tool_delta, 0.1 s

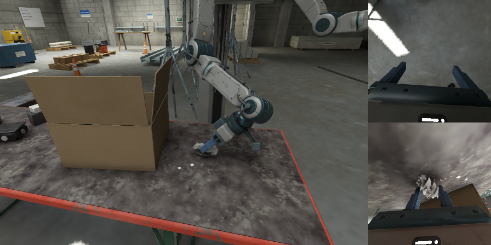R 72 379 543, -63 75 22, -51 -18 -84, 38. L 843 147 683, 0 100 0, 84 0 54, 110. Camera 406, -1 46 89, 100 1 0

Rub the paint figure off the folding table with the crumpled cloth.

R505519508500500504494 L500500500
